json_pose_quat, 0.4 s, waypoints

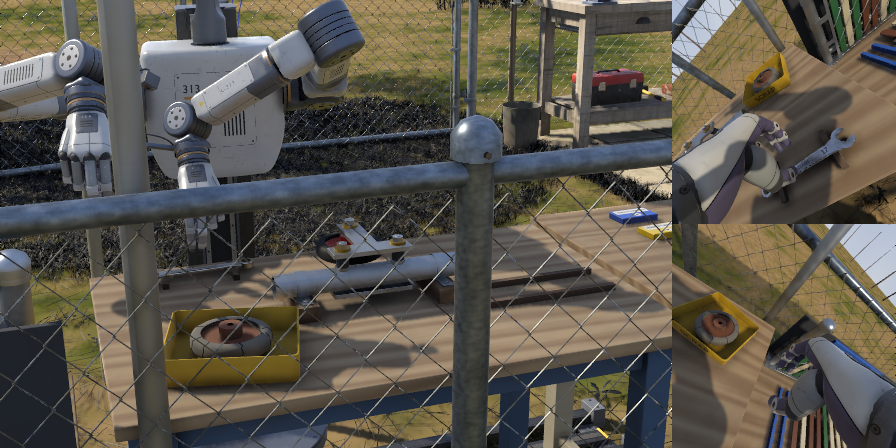R 609 -206 223, 0 0 -100, 100 0 0, 45, tips 15 17 124, 24 76 126, 6 77 125, -10 40 66, -21 39 59. L 402 -66 76, 0 0 -100, -99 -10 0, 30, tips 15 -24 124, 23 -69 126, 6 -69 125, -10 -41 66, -21 -40 59. Base. Camera 2090 -86 651, -94 16 -31, 17 98 -2
{"right": {"position": [0.609, -0.206, 0.223], "rotation": [0.000, -0.708, -0.706, 0.000], "gripper": 0.045, "thumb": [0.015, 0.017, 0.124], "index": [0.024, 0.076, 0.126], "middle": [0.006, 0.077, 0.125], "ring": [-0.010, 0.040, 0.066], "little": [-0.021, 0.039, 0.059]}, "left": {"position": [0.402, -0.066, 0.076], "rotation": [0.001, -0.742, 0.670, 0.002], "gripper": 0.030, "thumb": [0.015, -0.024, 0.124], "index": [0.023, -0.069, 0.126], "middle": [0.006, -0.069, 0.125], "ring": [-0.010, -0.041, 0.066], "little": [-0.021, -0.040, 0.059]}, "base": [0.000, 0.000, 0.000]}

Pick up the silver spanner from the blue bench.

{"right": {"position": [0.609, -0.205, 0.223], "ring": [-0.010, 0.040, 0.065], "little": [-0.021, 0.039, 0.058]}, "left": {"position": [0.398, -0.072, 0.012], "rotation": [0.000, -0.759, 0.651, 0.001], "gripper": 0.031, "index": [0.023, -0.069, 0.125], "little": [-0.022, -0.040, 0.059]}}
